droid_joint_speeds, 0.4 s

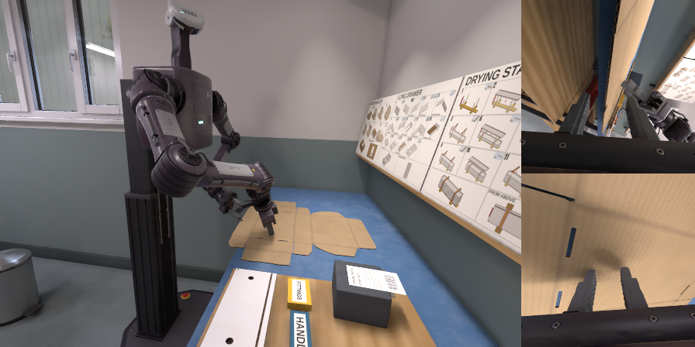R joints 43 39 -79 104 -47 -29 107, 393 -13 23, 16 42 -89, -41 85 33, 30. L joints 10 56 -115 99 71 12 -39, 233 150 12, 78 -57 -26, 32 0 95, 45. Torso joints 778. Base. Camera 497 -876 437, -16 96 -22, 98 17 3

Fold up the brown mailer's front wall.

[0.00, 0.00, 0.00, 0.01, 0.00, 0.00, 0.01, 0.72, 0.16, 0.04, 0.17, 0.16, -0.37, -0.20, 0.02, 0.59, -0.002, 0.000, 0.000, 0.000]
